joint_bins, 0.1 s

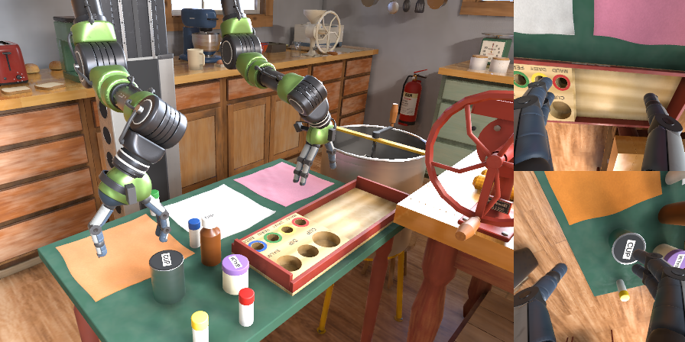R joints 7 16 72 -40 -91 -86, 545 -351 157, 0 0 -100, 19 98 0, 95, tips 0 -57 145, 12 55 147, -12 55 147. L joints -12 16 70 -39 -95 -78, 548 194 144, -1 0 -100, -2 100 0, 126, tips 0 75 145, 12 -74 147, -12 -74 147. Torso joints 801. Base. Camera 1152 -595 582, -67 62 -41, 67 74 2

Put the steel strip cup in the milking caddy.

126 127 129 128 134 118 193 128 128 128 128 128 128 128 128 128 129 121 137 127 135 116 255 128 128 128 128 128 128 128 128 128 128 128 128 128
